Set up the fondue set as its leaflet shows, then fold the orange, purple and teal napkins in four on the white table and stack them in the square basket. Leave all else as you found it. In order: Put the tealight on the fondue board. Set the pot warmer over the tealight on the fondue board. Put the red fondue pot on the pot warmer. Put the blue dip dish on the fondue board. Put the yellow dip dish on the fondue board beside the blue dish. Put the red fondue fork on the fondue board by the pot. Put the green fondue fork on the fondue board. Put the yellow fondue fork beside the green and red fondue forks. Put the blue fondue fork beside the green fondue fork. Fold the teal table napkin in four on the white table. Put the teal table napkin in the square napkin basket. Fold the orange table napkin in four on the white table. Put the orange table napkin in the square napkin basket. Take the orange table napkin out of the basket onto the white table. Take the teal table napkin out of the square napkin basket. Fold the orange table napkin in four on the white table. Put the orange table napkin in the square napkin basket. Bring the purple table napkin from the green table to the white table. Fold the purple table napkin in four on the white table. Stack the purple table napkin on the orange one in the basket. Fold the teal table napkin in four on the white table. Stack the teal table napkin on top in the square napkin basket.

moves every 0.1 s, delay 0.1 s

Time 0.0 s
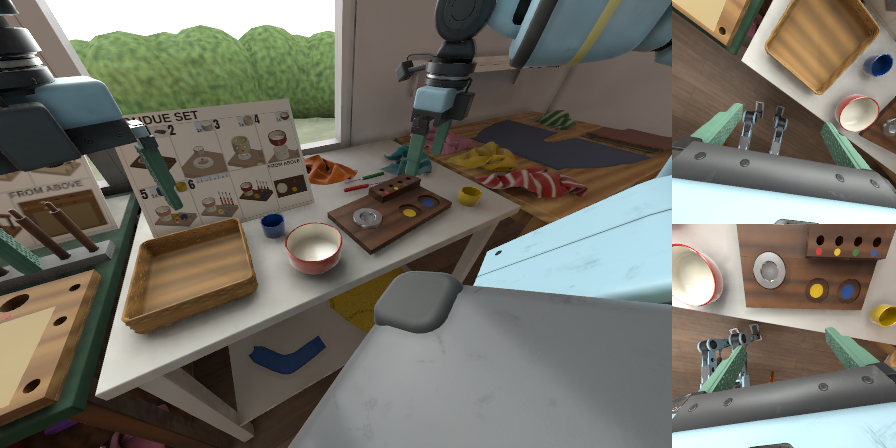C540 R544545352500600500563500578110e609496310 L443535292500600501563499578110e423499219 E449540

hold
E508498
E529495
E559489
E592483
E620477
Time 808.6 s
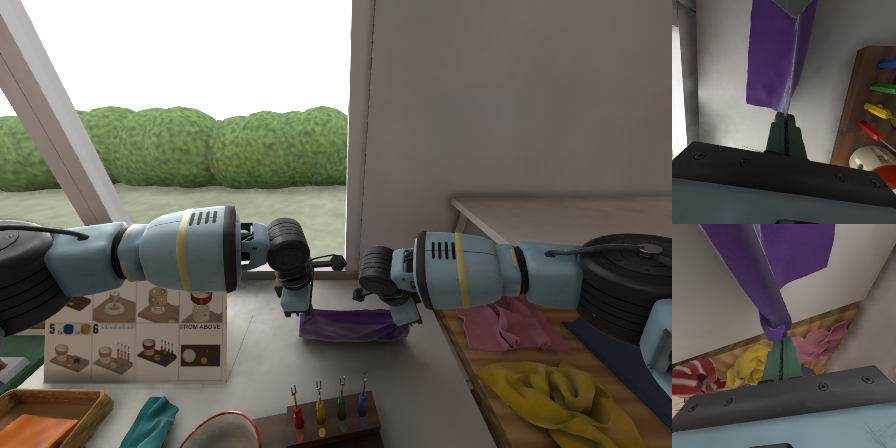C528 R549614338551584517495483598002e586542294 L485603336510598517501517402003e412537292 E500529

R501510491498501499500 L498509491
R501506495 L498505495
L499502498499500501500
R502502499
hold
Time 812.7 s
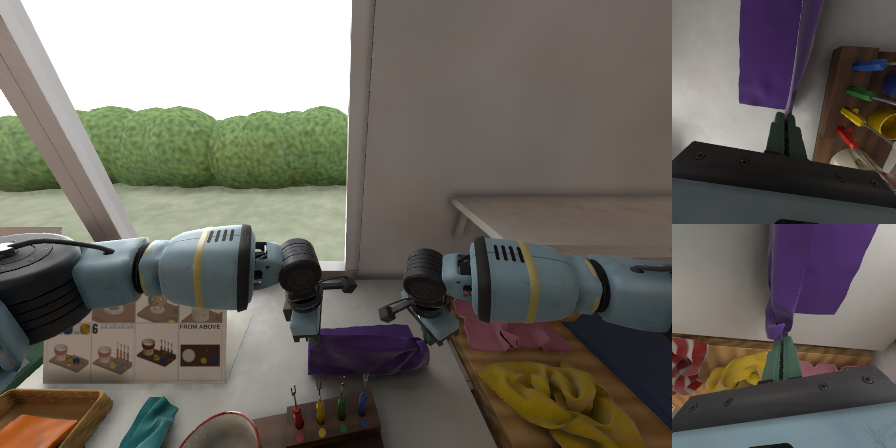C528 R554618329525597507462503592002e605543286 L489611327509599506500506400003e415542294 E500529

R494508516497496504500e492503504 L494513516497500501500
R495509516497496504500 L495513516497500501500
R495510516497496504500 L496514515497500500500
R495511515497496504500 L496514515498500500500
R495511514497496504500 L496515515498500500500e510507502
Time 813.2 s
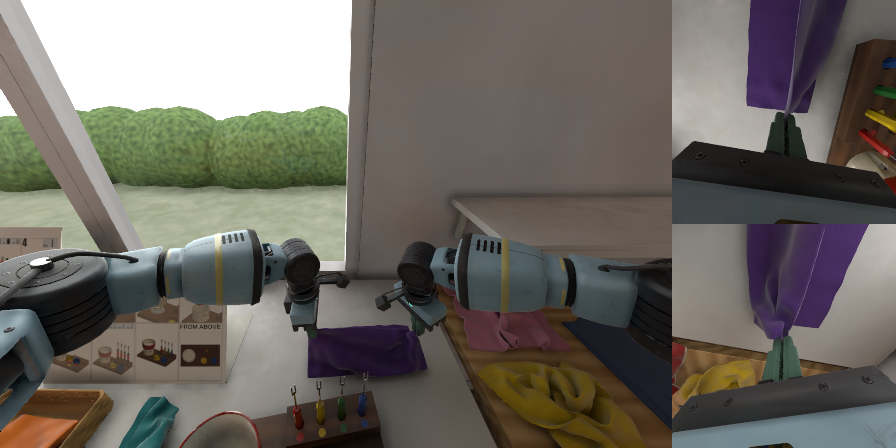C528 R551623338517599503454505589002e600547289 L487619336509600499500499400003e418548295 E500529

R496512514497496504500 L496515514498500500500
R497512515498496504500 L497516514498500500500
R498513515498496504500 L498516514498500501500
R498513514498497504500 L498516514498500501500
R498514513498497503500 L499516513498500500500
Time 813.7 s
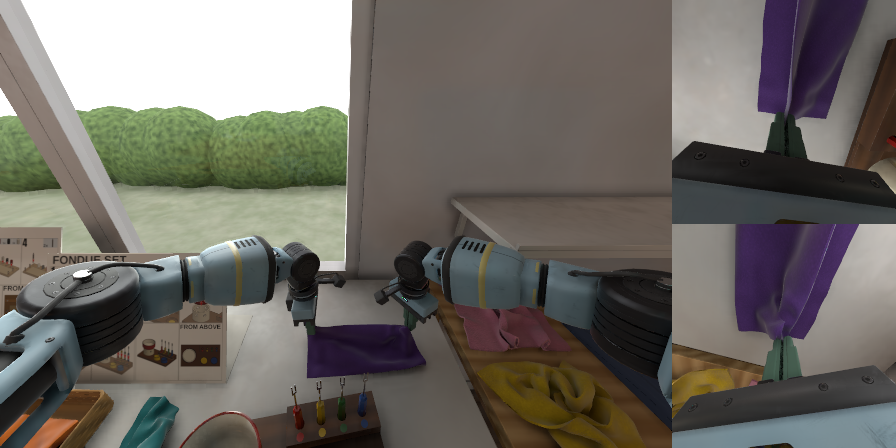C528 R550629345510599499448506585002e595553291 L485627343508600496500496400003e425553296 E500529

R499515512498497503500 L499518511498500500500
R499516509498497503500 L500518509
R500514505 L500515506499500500500
R500510503500499500500 L500510503
R500505501500499500500
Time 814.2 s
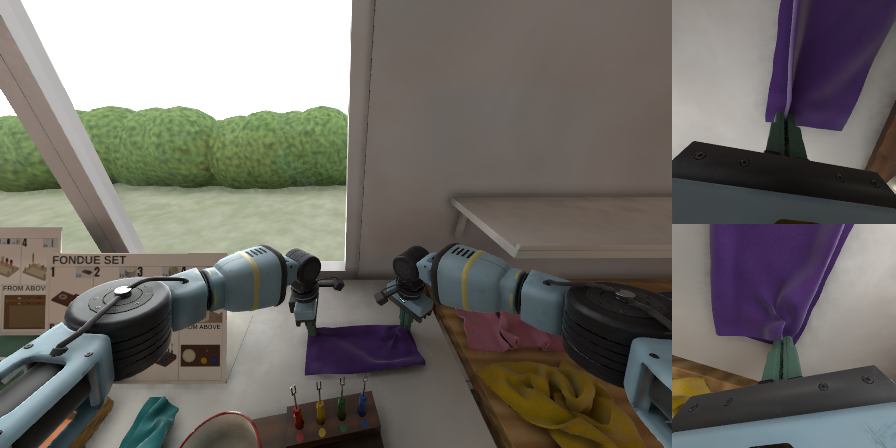C528 R549637351505600495444507583002e589559292 L484636348508599492500492400003e432561296 E500529

hold
hold
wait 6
R500500501 L499500503
R500500502 L497500505
R500500502 L497501505
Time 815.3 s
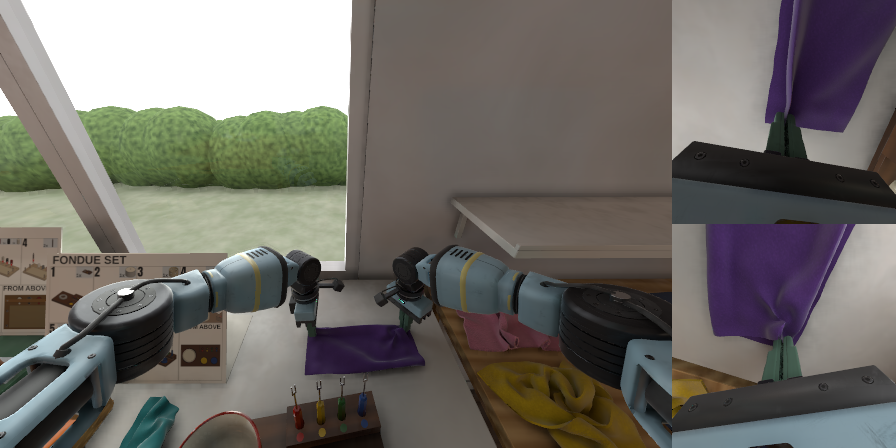C528 R549638351505600495443507582002e588560293 L484637349508599492500492400003e433561296 E500529

R500500502500500500512 L498501505500500500511
R501499501 L499500503
R501499501500500500524 L500500502500500500519
R502498503 L500499503
R503496504500500500510 L500497503500500500508
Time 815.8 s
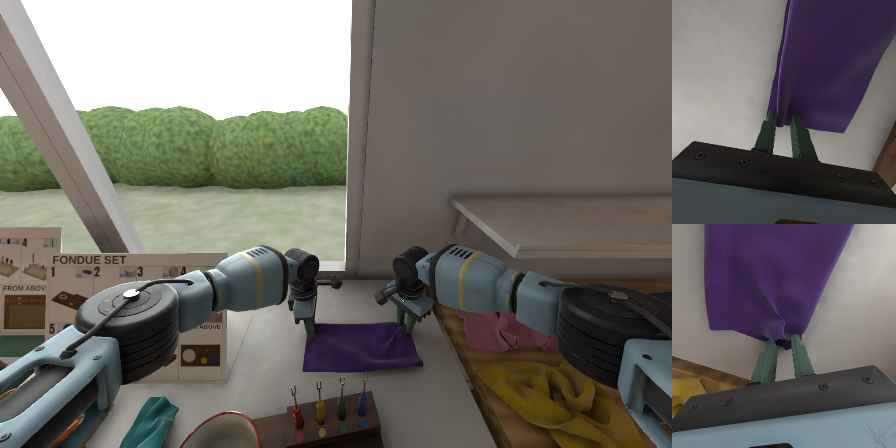C528 R549638352505600495443507582026e587560293 L483637351508599492500492400024e435562296 E500529

R505492505 L500493503
R505488505500500500506 L500488503500500500504
R504481503e503487501 L500482500
R503476501 L500478498
R501482500 L500484498
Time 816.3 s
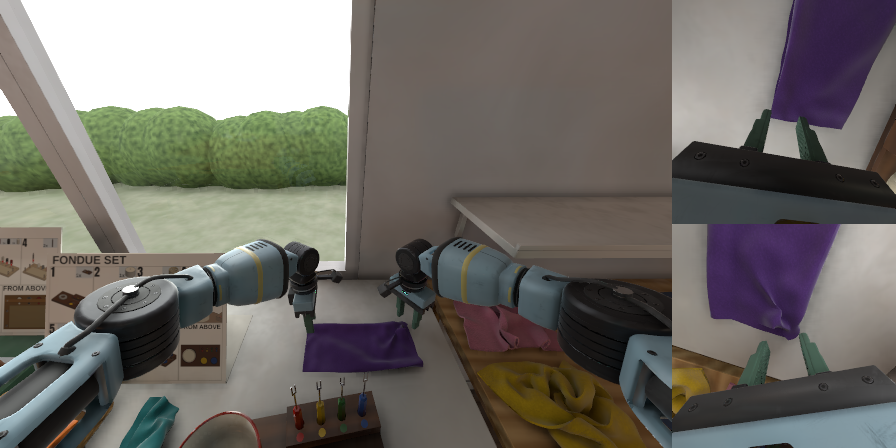C528 R551634354505600495443507582042e588557293 L483633352508599492500492400036e435560296 E500529

hold
hold
hold
hold
R500500500
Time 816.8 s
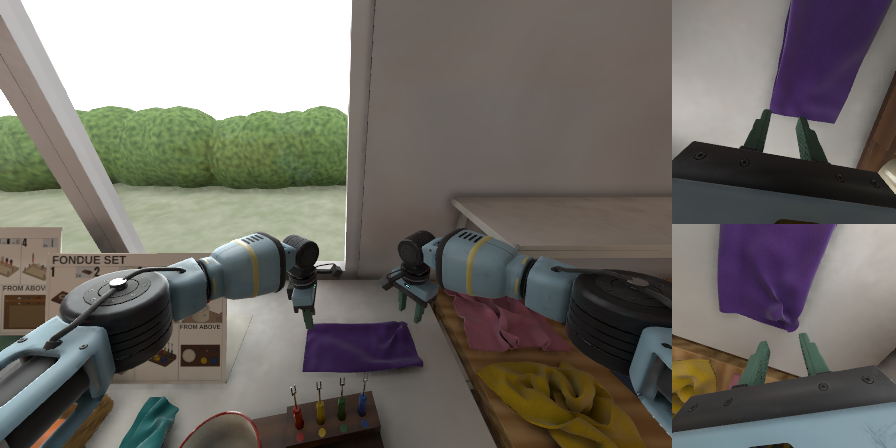C528 R552628354505600495443507582042e589554293 L483628352508599492500492400036e433557296 E500529

hold
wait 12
R500499499500505500497 L498494498500499501500e496492500
R499497498501510501500 L496488495501498501500e489487501
R497496496502513501496 L495482494502497501500
R496496496502516501495 L494479492501496501503
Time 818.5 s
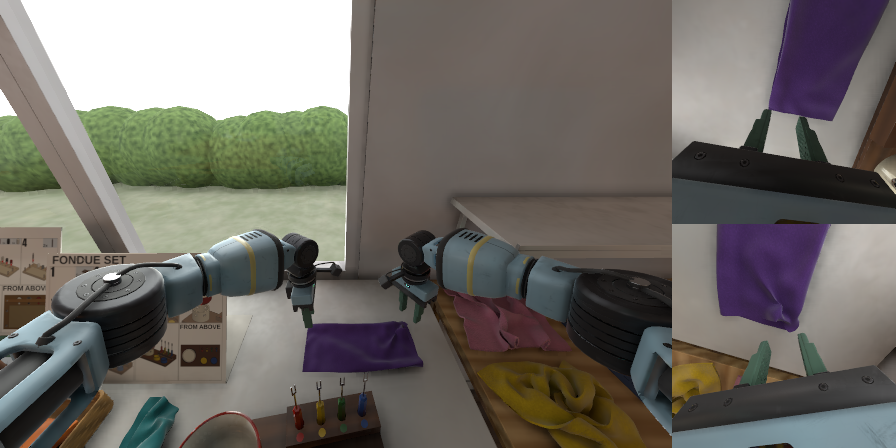C528 R551627354504600495449506586039e589554293 L482625351508599493502493400036e431554296 E500529

R496496496501518501500 L494477492501496501500
R497496496501518501496 L493478492502496501500
R498496496501518500500 L493479492502496501500
R498496497502518500497 L493480491501496501500
R497497497502518501500e504495499 L493481491501496501500e487485497
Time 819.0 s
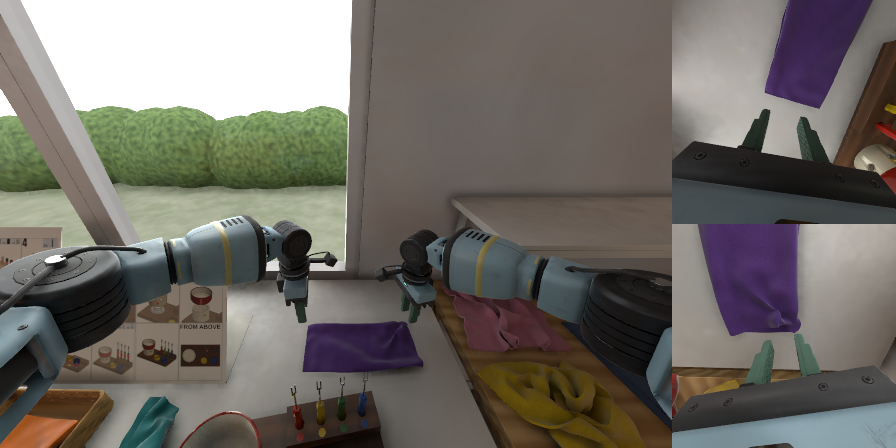C528 R550625351502600497479503598030e593553292 L479614347506600497509496401039e421547295 E500529

R497498497502518501497 L492483492501496501503e487485496
R498499498501518501500 L492484492501496501500
R498500498501518501500 L491486492501496501500
R499500499501518501500 L491486493501496501500
R499500499500518500496 L491487493501495501500
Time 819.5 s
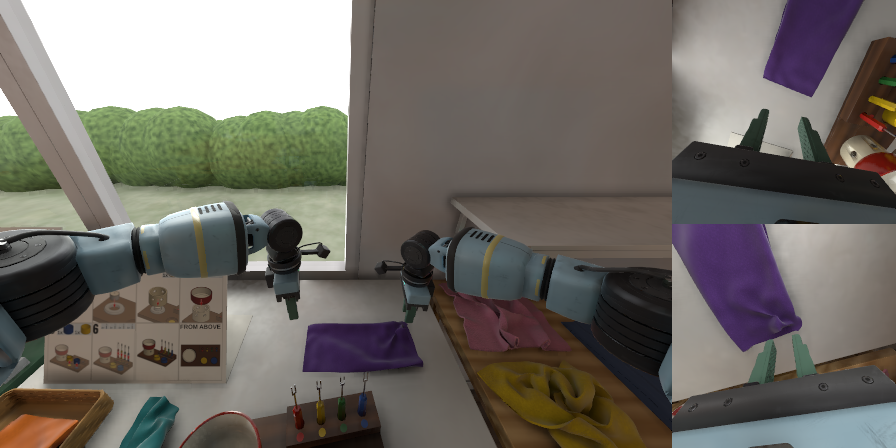C528 R548624350500600500514500599024e595552291 L475605342505600500517499401042e414540293 E500529

R499501499500518500500 L491488492501495500500
R498500499500518500500 L491488492501495500500
R498500498500518500500e500497500 L490488492501495500503
R499501499500518500497 L491488492501495501500
R499501499500518501500 L490488493501495501500
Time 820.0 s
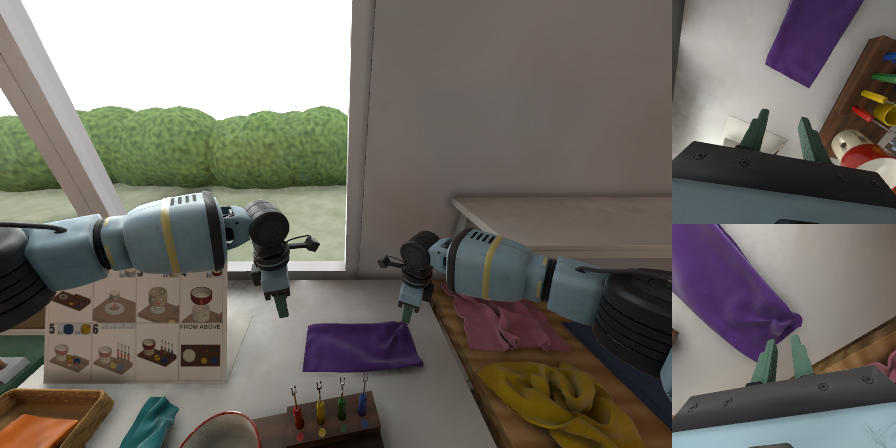C528 R548624349500600500546500589020e595552291 L470598338504600503526502403043e407536290 E500529

R499501499499518501500 L490489493501495500500
R499501499499518500500 L489489492501495500500
R499502499500518500497 L489489492501495500500e489491493
R499502499500518500500 L489490492501495500500e490491493
R500502500500518500500 L489491492501495500500
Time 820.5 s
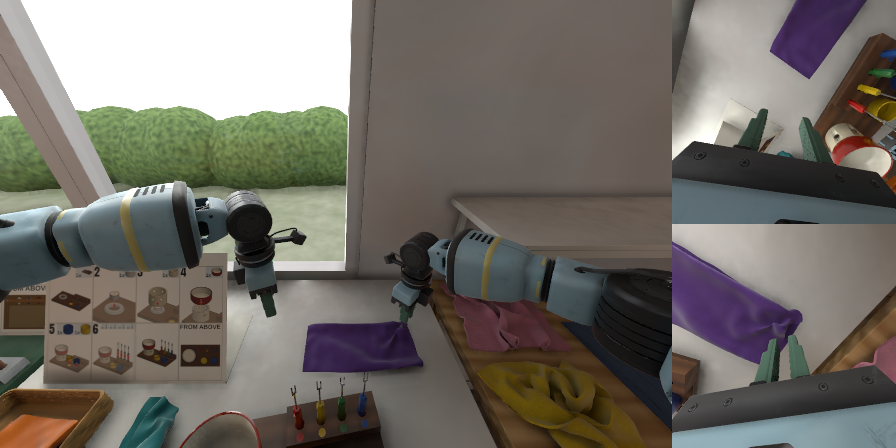C528 R547625349499600499573501568014e595552291 L465592334503600505535504406045e401531286 E500529

R499502500500518501500 L489491493501495501500
R499504499500518501496 L488493492500495501500
R499502500500518500500e499498501 L488492492501495500500
R500503500500518500500 L488493492501494500503
R499503500500518500500 L487494492501495500500
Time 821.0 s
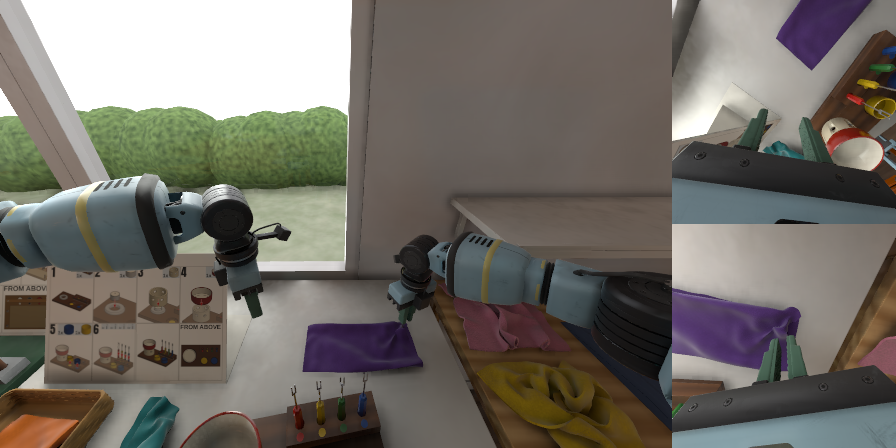C528 R547627349499600499592502540010e595553291 L458587330502600508544506410045e394529282 E500529

R500504499500518500500 L487494493501495500500
R500504500500518500500 L487495493501495501500
R500504500500517501503 L488497493501495501500
R500504500500513501503 L490498495500496500500
R500503500500509500496 L493499497500498500500
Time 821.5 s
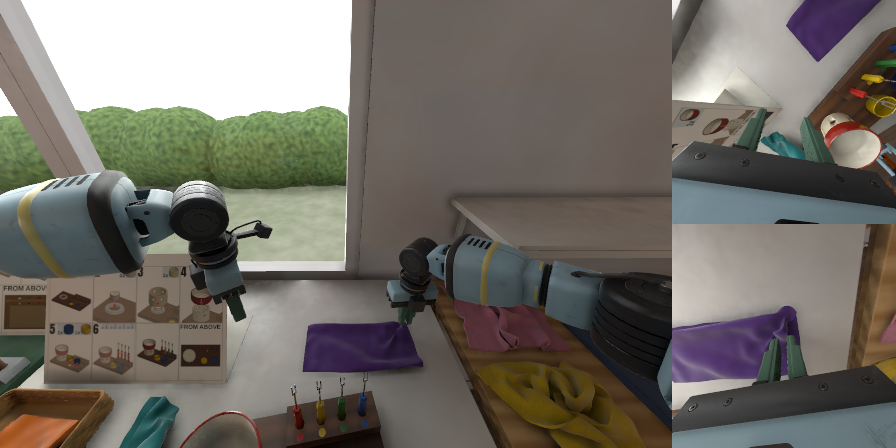C528 R547628349498600500600502508012e595554291 L451585325500600510552508415048e388528277 E500529

L497499498500499500500
R500501500500501500500
hold
R500500500
hold
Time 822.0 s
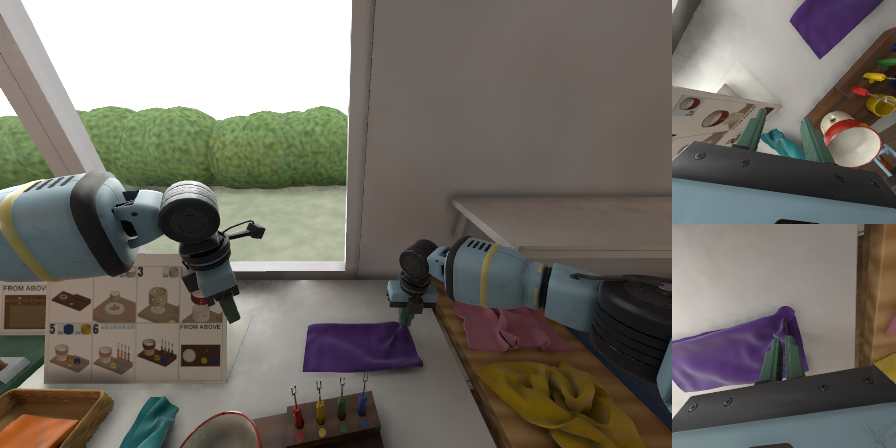C528 R547629349498600500600502499006e595555291 L450584324500600510554508416048e386528276 E500529

hold
R500503500
R500507500
R500511500
R500512500e497503501
R500513500
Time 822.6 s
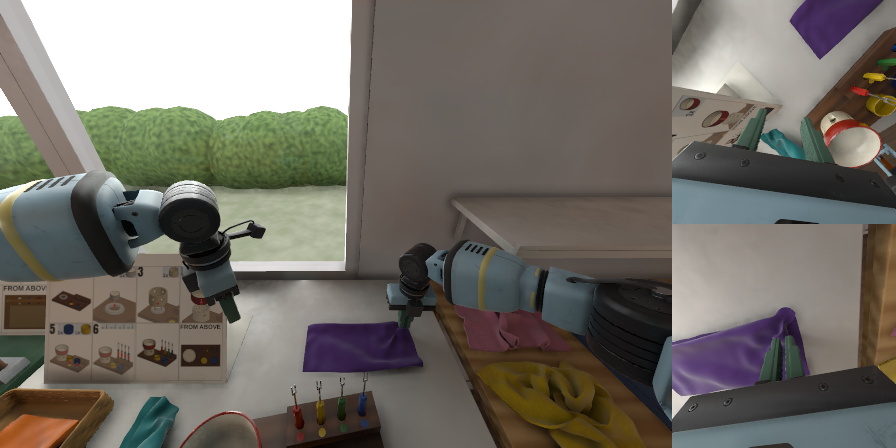C528 R547633349498600500600502499006e595556291 L450584324500600510554508416048e386528276 E500529

R500513500
R500514500
R500513500
R500509500
R500506500
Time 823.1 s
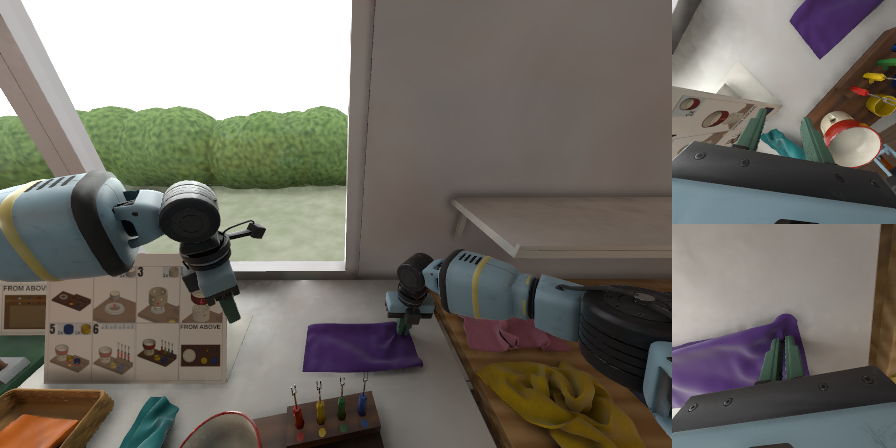C528 R547639349498600500600502499006e593559291 L450584324500600510554508416048e386528276 E500529

R500503500
hold
R500501500
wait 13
R500496500
R500490499500500500506
R500484499
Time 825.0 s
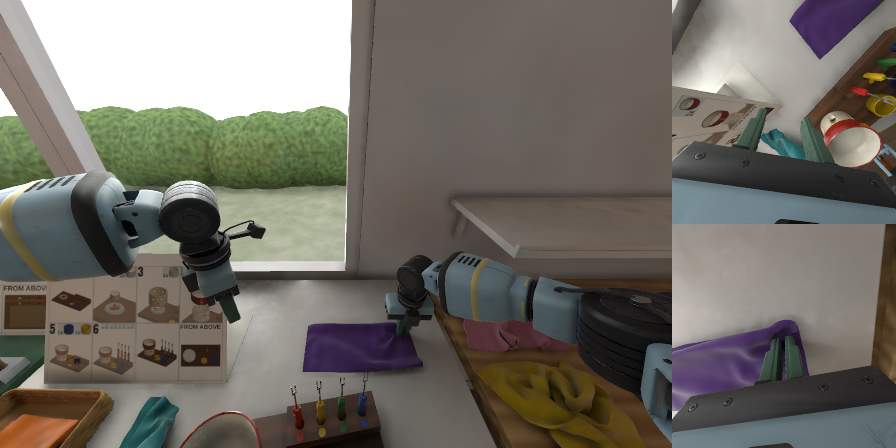C528 R547640349498600500600502499006e593560291 L450584324500600510554508416048e386528276 E500529

R500481497500500500512 L500500500
R501480495
R501482492500500500522
R501488487e511489497
R501494484499500500515 Le501496499
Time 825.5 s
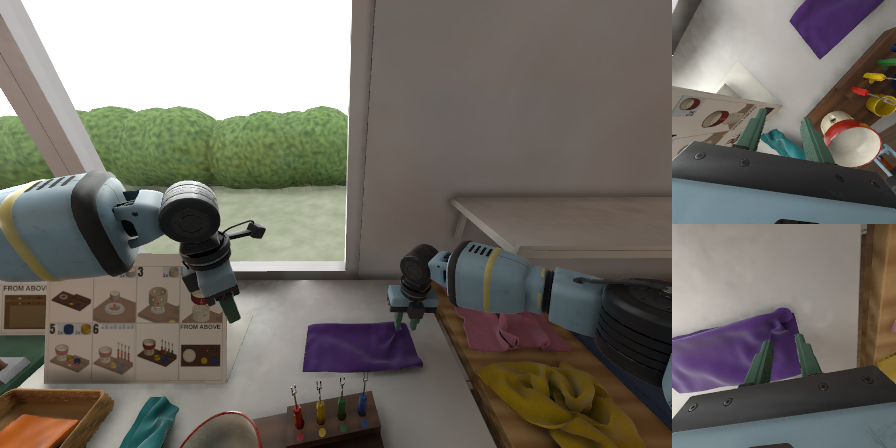C528 R547630346498600500600502500039e597555290 L450584325500600510554508416048e386528276 E500529

R501499486
R501501491
R500501495
R500501498500500500500
hold
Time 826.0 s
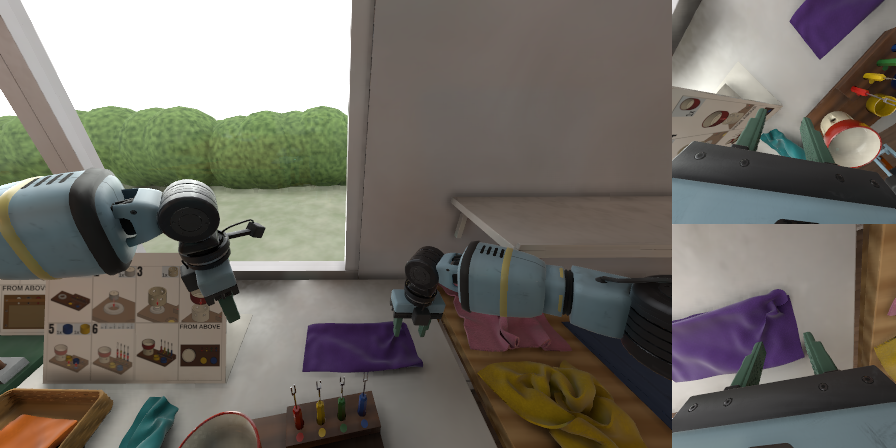C528 R547629340498600500600502500054e601552288 L450584324500600510554508416048e386527276 E500529

hold
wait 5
R499504500
R499508501
R499511501
R498513501
